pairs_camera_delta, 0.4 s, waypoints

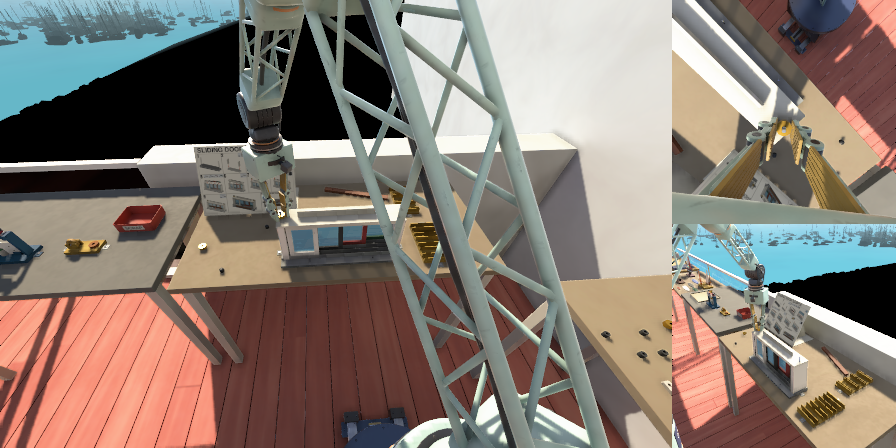R -189 -41 867, 0 72 69, -74 46 -48, 26. Base. Camera 783, 0 -72 -69

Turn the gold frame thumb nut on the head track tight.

position x=+0 y=+0 z=+0 rotation rx=+0.0 ry=+0.3 rz=+0.3 grip=+11
